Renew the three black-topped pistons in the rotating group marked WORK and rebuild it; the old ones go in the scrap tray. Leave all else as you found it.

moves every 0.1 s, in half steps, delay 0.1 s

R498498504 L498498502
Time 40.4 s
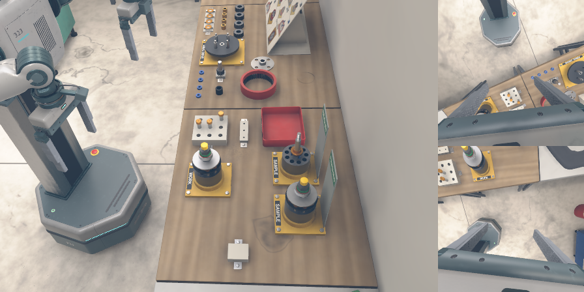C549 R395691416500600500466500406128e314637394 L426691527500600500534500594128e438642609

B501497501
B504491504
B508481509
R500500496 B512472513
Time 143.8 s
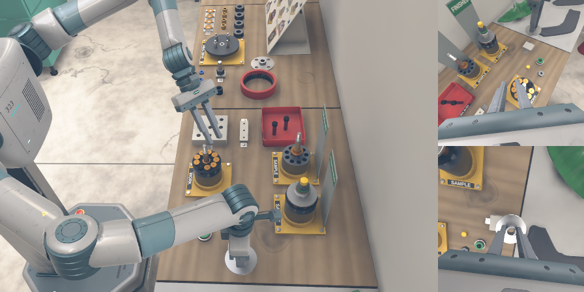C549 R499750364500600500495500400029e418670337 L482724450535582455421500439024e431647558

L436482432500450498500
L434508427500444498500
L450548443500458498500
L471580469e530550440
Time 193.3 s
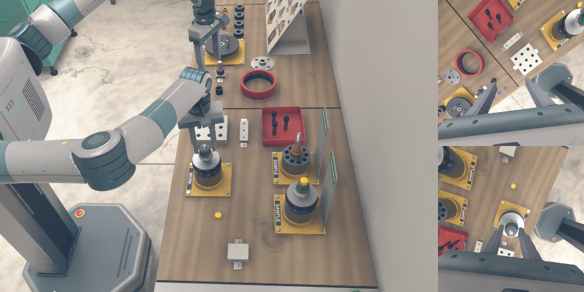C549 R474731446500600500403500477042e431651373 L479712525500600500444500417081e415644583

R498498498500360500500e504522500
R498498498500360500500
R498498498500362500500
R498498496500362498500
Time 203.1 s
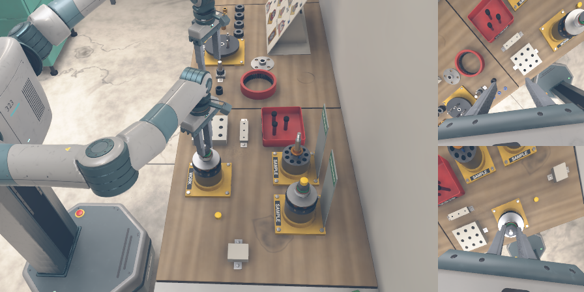C549 R474732446500600500436500423029e432654372 L479712525500600500444500417081e415644583

R498498498500634500500
R498498498502634500500
R498498498502634500500
R498498498502634500500
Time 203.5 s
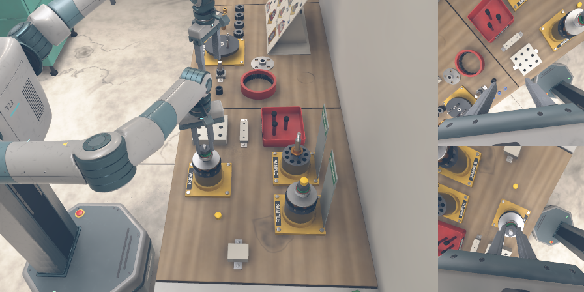C549 R474732446500600500401500490029e432651373 L479712525500600500444500417081e415644583

R498498498500634500500e497480510
R500498498500634500500
R500498498500634500500
R500498498500634500500
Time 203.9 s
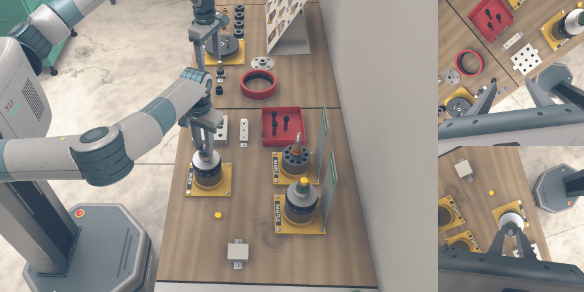C549 R474732446500600500422500562029e431648374 L479712525500600500444500417081e415644583

R500498498500634500500e495476513
R500498498500634500500
R500498498500634500500
R500498498500634500500
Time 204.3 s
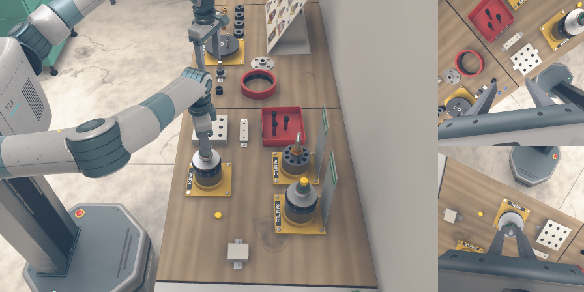C549 R474732446500600500488500599029e430643375 L479712525500600500444500417081e415644583

R500498498500634500500
R500498498500634500500e494474519
R500498498500634500500
R500498496500634500500
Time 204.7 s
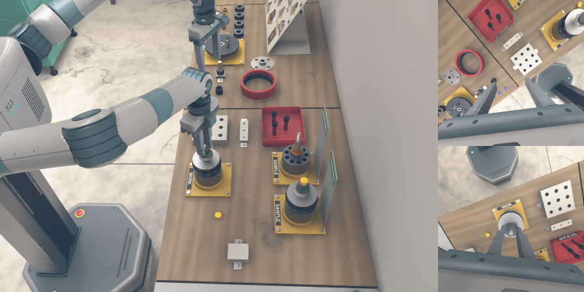C549 R474732446500600500561500579029e429639378 L479712525500600500444500417081e415644583

R500498496500634500500
R500498496500628500500
R500498496500592500500
hold
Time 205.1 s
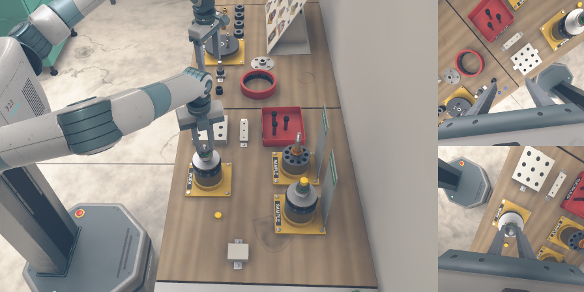C549 R474732446500600500599500516029e428633381 L479712526500600500445500417081e415644583

hold
hold
hold
R500498496500500498513
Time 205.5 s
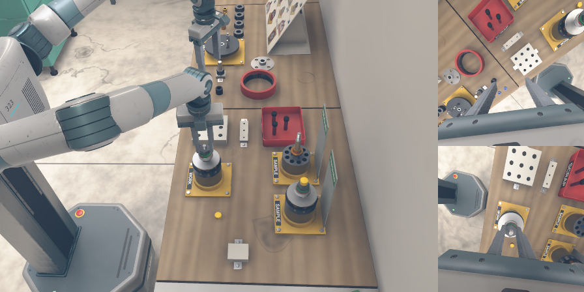C549 R474732446500600500600500503029e427632382 L479712526500600500444500417081e415644583

hold
hold
hold
R496498498500492500500
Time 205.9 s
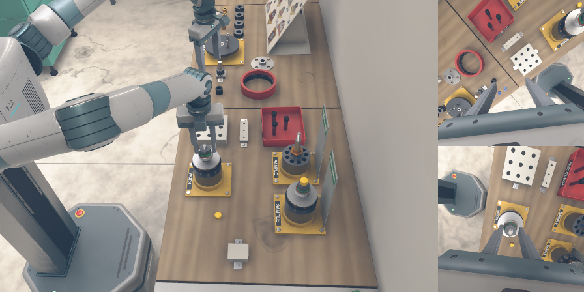C549 R475732446500600500600500502042e427631382 L479712525500600500444500417081e415644583

R496498498500454500500e506514499
R496498498500412500500
R498498498500380500500
R498498498500366500500
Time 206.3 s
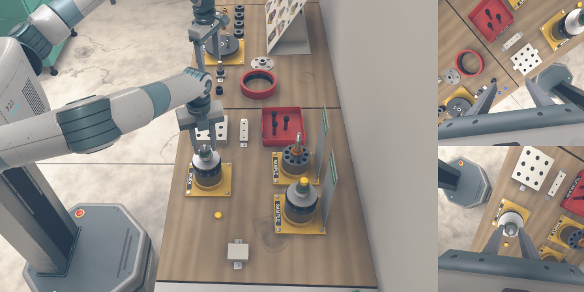C549 R474732446500600500595500532042e427632381 L479712526500600500444500417081e415644583

R498498496500362500500
R498500498500362500500
R498498498500362500500
R498500498500362500500e509534489
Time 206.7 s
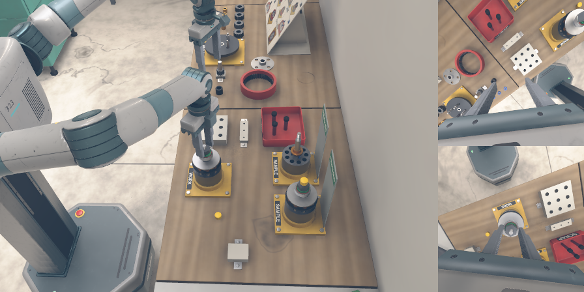C549 R474732446500600500544500590042e429639377 L479712525500600500444500417081e415644583

R498498498500362498500
R498498498502360500500
R498498498500360500500
R498498498500362500500
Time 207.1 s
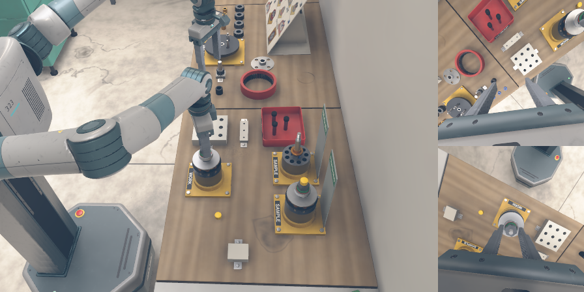C549 R474732446500600500465500594042e430644375 L479712525500600500444500417081e415644583

R498498498500362498500e506526495
R498498498500362500500
R496500496500362500500
R498498498500362500500
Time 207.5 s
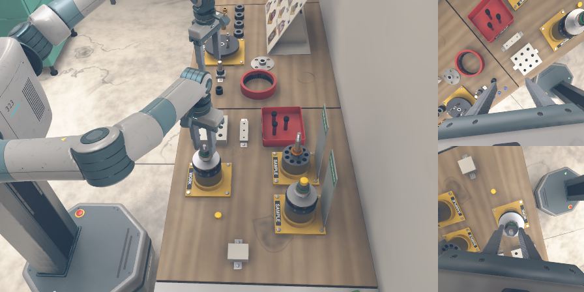C549 R474732446500600500408500540042e431648374 L479712525500600500444500417081e415644583

R498498498500360500500
R498498498500360500500e504522498
R498498498500360500500
R498498498500362500500
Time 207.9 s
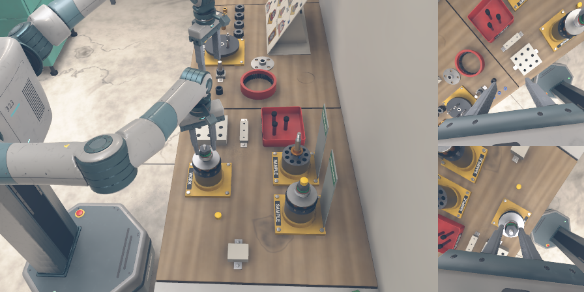C549 R474732446500600500408500461042e432652372 L479712525500600500444500417081e415644583

R496500498500362500500
R498498498500362500500
R498498496500362500500e504520502
R498498498500362500500
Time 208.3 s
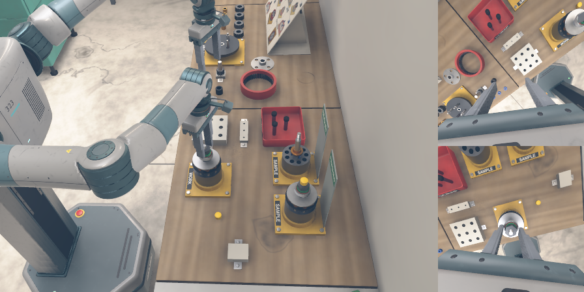C549 R474732446500600500464500407042e432655372 L479712525500600500444500417081e415644583

R498498498500362500500
R498498498500368498500
R498498498500406498500
R498500498500448500500
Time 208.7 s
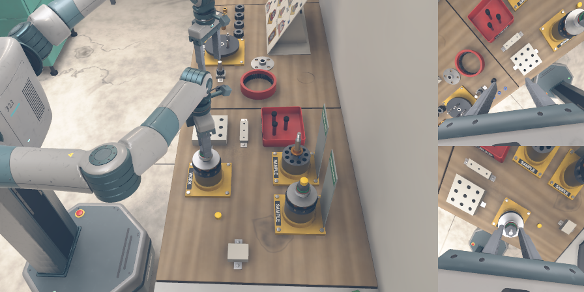C549 R474732446500600500540500408042e433658371 L479712525500600500444500417081e415644583

hold
R498498498
hold
hold
R498498496500500500460
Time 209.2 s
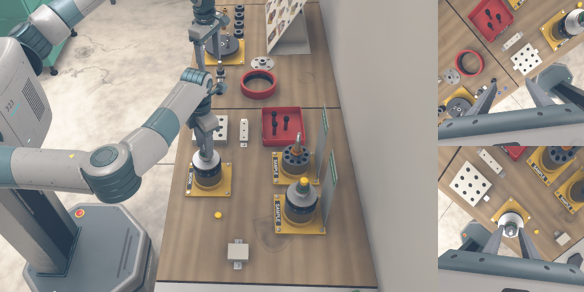C549 R474732446500600500553500415042e433659371 L479712525500600500444500417081e415644583

R498498496500500500460
R498498496500500498471
hold
R498498496500524500500e501494506
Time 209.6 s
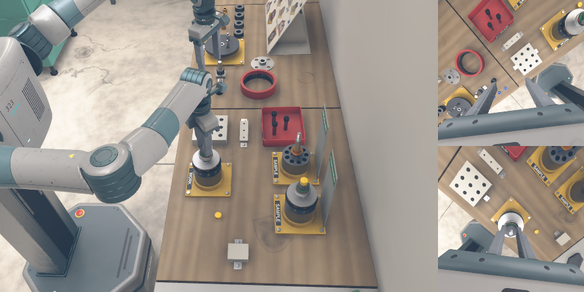C549 R474732446500600500553500415029e433659371 L479712526500600500445500417081e415644583

R498498496500566500500
R498498496500604500500
R498498496500626500500
R498498498500632500500
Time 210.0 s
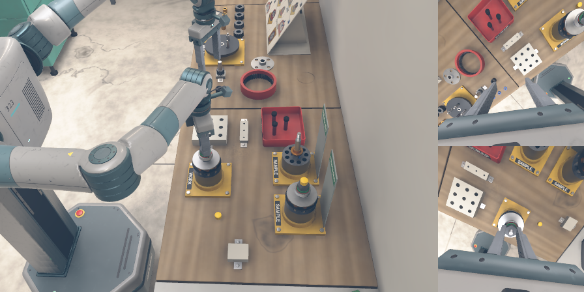C549 R474732446500600500517500402029e432658371 L479712526500600500445500417081e415644583

R498498498500634500500e499486506
R498498498500634500500
R498498498500634500500
R498498498500634500500
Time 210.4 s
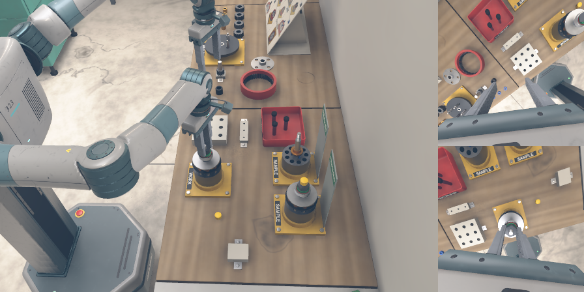C549 R474732446500600500443500418029e432655372 L479712525500600500444500417081e415644583

R498498498500634500500e497480506
R498498498500634500500
R498498498500634500500
R498498498500634500500
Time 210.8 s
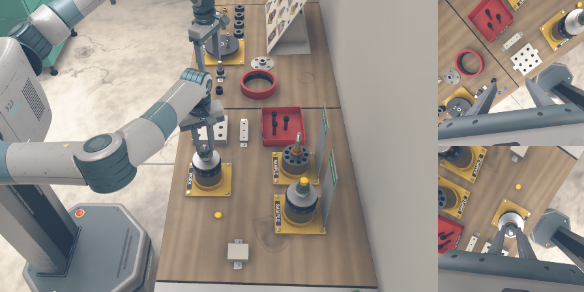C549 R474732446500600500402500481029e432652372 L479712525500600500444500417081e415644583

R498498498500634500500
R498498498500634500500
R500498498500634500500e497480510
R500498498500634500500
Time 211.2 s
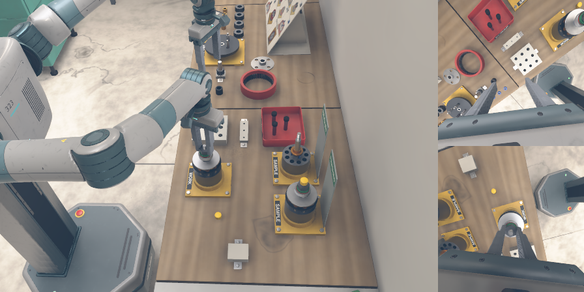C549 R474732446500600500417500555029e431649373 L479712525500600500444500417081e415644583

R500498498500634500500
R500498498500634500500
R500498498502634500500e496476515
R500498498502634500500
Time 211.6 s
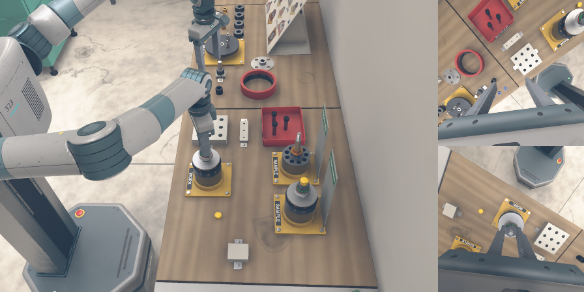C549 R474732446500600500479500598029e430645375 L479712525500600500444500417081e415644583

R500498498500634500500
R500498498500634500500
R500498498502634500500
R500498498502634500500
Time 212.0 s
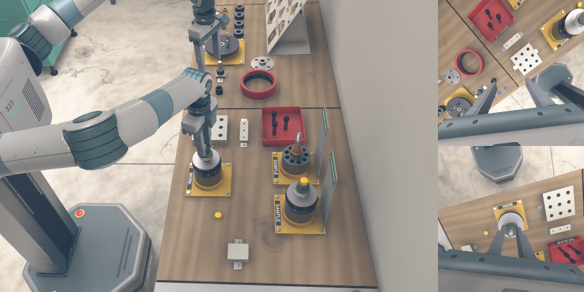C549 R474732446500600500554500584029e429640377 L479712525500600500444500417081e415644583

R500498496500634500500
R500498496500612500500
R500498496500570500500
hold
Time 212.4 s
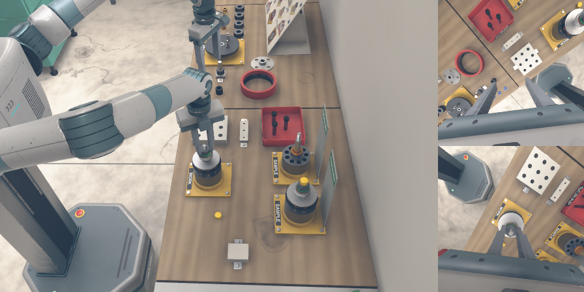C549 R474732446500600500596500529029e428635380 L479712526500600500445500417081e415644583

hold
hold
hold
R500498496500500498513
hold
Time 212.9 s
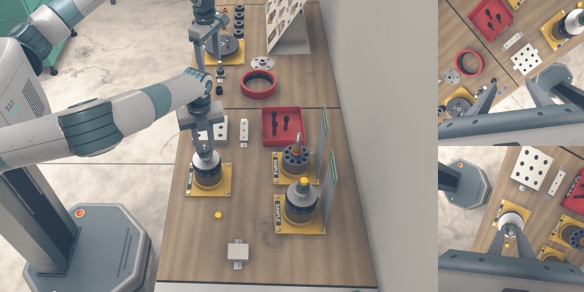C549 R474732446500600500598500521029e428634381 L479712525500600500444500417081e415644583

hold
hold
R496498498500492500500
R496498498500454500500e506514497
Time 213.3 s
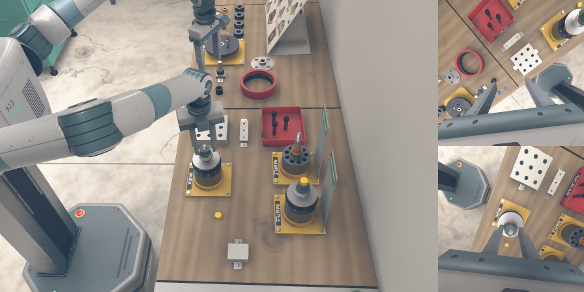C549 R474732446500600500598500521042e428634380 L479712525500600500444500417081e415644583

R496498498500412500500
R498498498500380500500
R498498498500366500500
R498498498500362500500
